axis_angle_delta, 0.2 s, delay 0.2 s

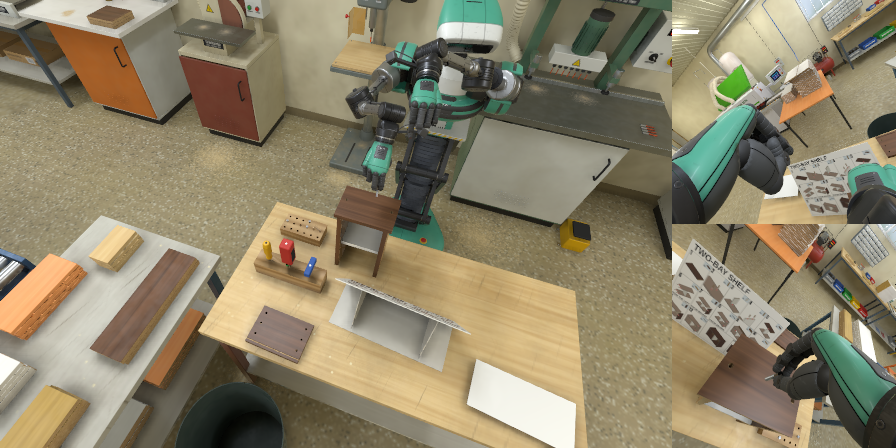R 653 -125 427, 0 0 -100, 100 1 0, 1, tips 15 39 125, 24 54 125, 6 55 125, -10 42 60, -22 40 55. L 657 -65 646, 43 5 -90, -89 -16 -43, 0, tips 21 -44 80, 17 -47 124, 6 -44 75, -10 -40 66, -22 -39 60. Base. Camera 1412 -23 1209, -58 -18 -80, -34 94 3

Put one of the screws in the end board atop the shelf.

right position: 0.8 6.1 -2.4; rotation: 0.07 -0.99 0.09 0.3; gripper: 0.0; thumb: 0.1 0.7 -0.1; index: -0.1 -0.3 -0.1; middle: 0.0 -0.2 -0.1; ring: 0.0 0.0 0.0; little: 0.0 0.0 0.0
left position: 0.0 0.0 0.0; rotation: -0.39 -0.92 0.11 0.1; thumb: 0.1 -0.1 0.0; index: 0.0 -0.1 0.1; middle: 0.0 0.0 0.0; ring: 0.0 0.0 0.0; little: 0.0 0.0 0.0
base: 0.0 0.0 0.0
